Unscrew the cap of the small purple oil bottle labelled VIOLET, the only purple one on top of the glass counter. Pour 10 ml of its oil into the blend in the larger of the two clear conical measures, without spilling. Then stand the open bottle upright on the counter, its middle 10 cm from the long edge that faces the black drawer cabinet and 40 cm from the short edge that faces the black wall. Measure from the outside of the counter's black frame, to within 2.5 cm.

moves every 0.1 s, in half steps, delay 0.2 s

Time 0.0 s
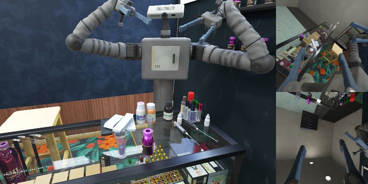C521 R503486470551538423574526562124e408514499 L564507467419548465445461574124e655541455

hold
R500500498
R502500492506500496500
R507500480515502491500
R512500463527504486500
R518502443537506478500
R525506423550510473500e531496456
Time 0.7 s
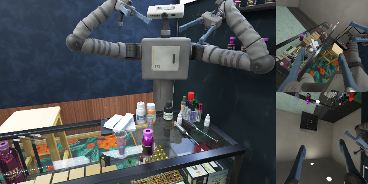C521 R503486467552540425575519563124e409514497 L564507467419548465445461574124e655541455

R530516402562516468500e539496446
R537530382574522466500e548494439
R545550362582530467500e558496429
R549572347590538467500e569500426
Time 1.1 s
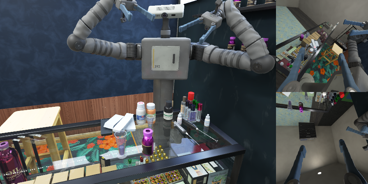C521 R507487454555553435580489559124e415514489 L564507467419548465445461574124e655541455

R554598335594548472500e577502423
R555624329598558478500e585504421
R551652327597568486500e591506423
R544676332595576494500e595510426
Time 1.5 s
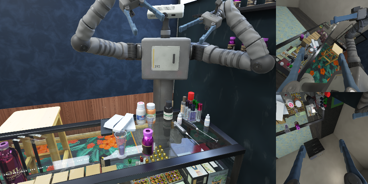C521 R515500430553572455585454526124e426513477 L564507467419548465445461574124e655541455

R534694344588582501500e598512432
R519706359580586509500e598516438
R502708376571588518500e598516444
R487700393561588524500e597518450
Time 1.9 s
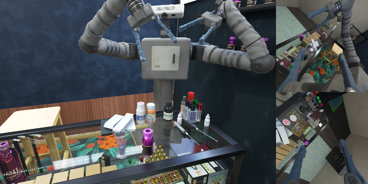C521 R521531403539590479581456460124e441515466 L564507467420548465445461574124e655541455

R471686410550586529500e593518458
R460666425540582531500e586516465
R454644439530576532500e578516471
R449618451522568529500e567514478
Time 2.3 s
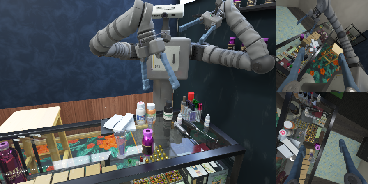C521 R518557391522597492561480424124e455517459 L564507467419548465445461574124e655541455

R450594461514558527500e559512482
R456572469509546525500
R465550478505534518500
R479532487503522512500
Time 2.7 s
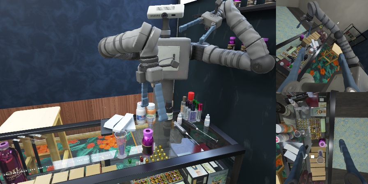C521 R511573384506600499534497406124e465519456 L564507467419548465445461574124e655541455

R486516493
R494506498500506504500
R498502498
hold
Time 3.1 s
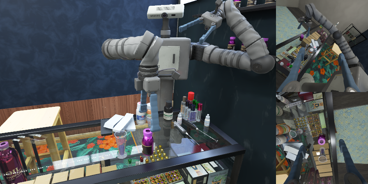C521 R508577382501600500525500403124e468520455 L564507467419548465445461574124e655541455

hold
hold
R500506502500500500491
R500516502500500500465
R500532504
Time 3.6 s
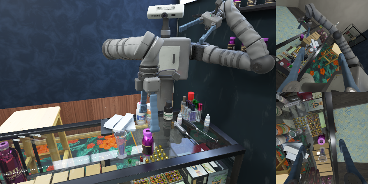C521 R508578382500600500525500403124e468520455 L564507467419548465445461574124e655541455

R500546504500500500460
R500554502500500500467
R500556502500500500476
R500548502
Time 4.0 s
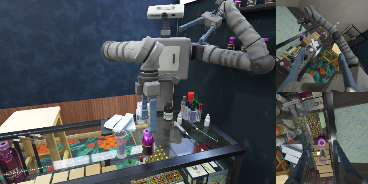C521 R508584382500600500525500403060e467524455 L564507467419548465445461574124e655541455

R500538500500500500496
R500526500
R500516500
hold
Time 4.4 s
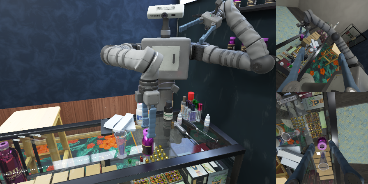C521 R508590383500600500525500403054e466527455 L564507467419548465445461574124e655541455

hold
R500502500
R500502500500500500468
hold
R500500500
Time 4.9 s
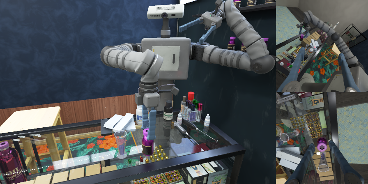C521 R508591383500600500525500403054e466528455 L564507467419548465445461574124e655541455

hold
hold
hold
hold
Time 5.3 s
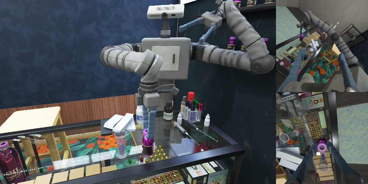C521 R508591383500600500525500403033e466528455 L564507467419548465445461574124e655541455

hold
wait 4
R500492500500504500500 L488500497498502500500
R500484500500510500500 L474500492496502498497
R500466500500522500500 L445500483490506495500
